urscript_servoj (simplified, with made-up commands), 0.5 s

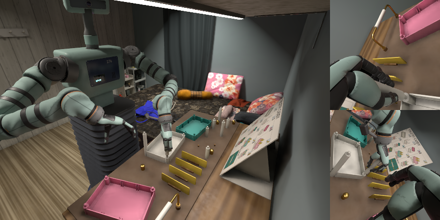R joints 28 64 -19 123 98 -77 17, 421 -212 1020, 5 7 -100, 61 78 9, 81, tips 13 -10 103, 18 89 104, 3 90 105. L joints 62 24 -65 85 59 -68 55, 511 -42 899, 0 0 -100, -79 62 0, 10, tips 12 -26 105, 19 -46 106, 3 -50 105. Torso joints 309. Base. Camera 852 -509 1374, -53 72 -44, 81 59 -2
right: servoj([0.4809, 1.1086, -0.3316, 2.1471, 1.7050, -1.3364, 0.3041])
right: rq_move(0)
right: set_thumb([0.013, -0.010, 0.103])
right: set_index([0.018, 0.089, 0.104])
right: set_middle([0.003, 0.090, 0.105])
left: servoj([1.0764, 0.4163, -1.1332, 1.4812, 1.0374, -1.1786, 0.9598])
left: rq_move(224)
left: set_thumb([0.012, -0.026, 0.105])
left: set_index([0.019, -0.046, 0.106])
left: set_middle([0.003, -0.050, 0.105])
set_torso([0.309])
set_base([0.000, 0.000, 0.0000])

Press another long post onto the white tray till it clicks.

right: servoj([0.4814, 1.1085, -0.3321, 2.1473, 1.7045, -1.3367, 0.3050])
left: servoj([1.0698, 0.3938, -1.1478, 1.4489, 1.0117, -1.1710, 0.9545])
left: rq_move(255)
left: set_thumb([0.014, -0.040, 0.100])
left: set_index([0.017, -0.037, 0.102])
left: set_middle([0.004, -0.045, 0.103])
